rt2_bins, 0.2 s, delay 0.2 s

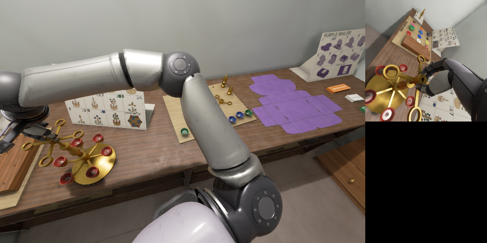R 465 212 238, 0 0 -100, 66 75 0, 21, tips 12 22 104, 20 55 105, 5 55 105, -8 36 47. Base. Head -31 54. Camera 114 -38 557, 50 -30 -81, -51 -86 0

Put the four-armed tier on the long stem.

0 128 128 124 128 128 128 236 128 128 128 128 128 128 128 128 128 128 128 128 128 128 128 128 128
